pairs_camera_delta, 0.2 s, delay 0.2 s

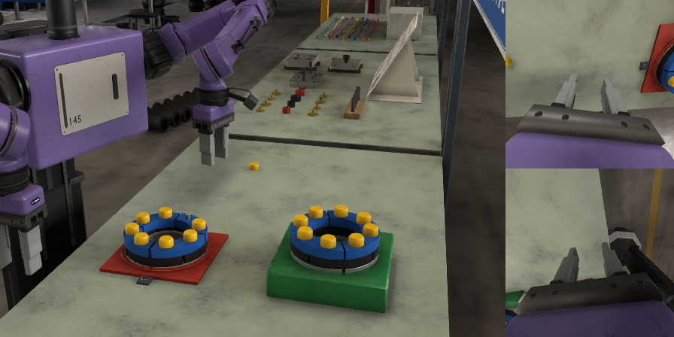R -359 142 966, 0 93 36, -95 -11 30, 44. L -85 -28 1411, 0 94 35, -50 30 -81, 46. Base. Camera 595, 0 -93 -36

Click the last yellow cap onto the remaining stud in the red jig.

R: position x=+0 y=+0 z=+0 rotation rx=-0.1 ry=+0.0 rz=+0.0 | L: position x=+45 y=-35 z=+101 rotation rx=+0.6 ry=+0.2 rz=-0.4 | base forward=+0 left=+0 turn_left=+0.0
